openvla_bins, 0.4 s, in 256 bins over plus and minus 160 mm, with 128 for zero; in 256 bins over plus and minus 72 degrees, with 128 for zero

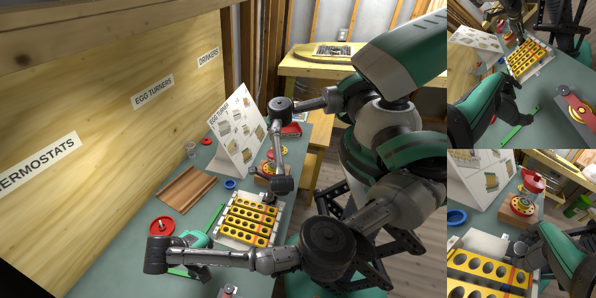R 187 186 904, -15 73 67, 49 -53 69, 41, tips 15 19 124, 21 75 126, 4 75 125, -12 75 122, -28 77 109. L -61 320 648, 6 81 59, -48 54 -69, 46, tips 15 -5 124, 15 -88 125, 6 -44 74, -10 -40 66, -22 -39 59. Base. Camera 754, -7 -80 -60

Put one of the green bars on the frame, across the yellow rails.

128 125 126 128 128 128 110 128 128 128 128 128 128 128 128 128 128 128 128 128 128 128 128 128 128 128 122 124 121 128 128 128 128 128 128 128 128 128 128 128 128 128 128 128 128 128 128
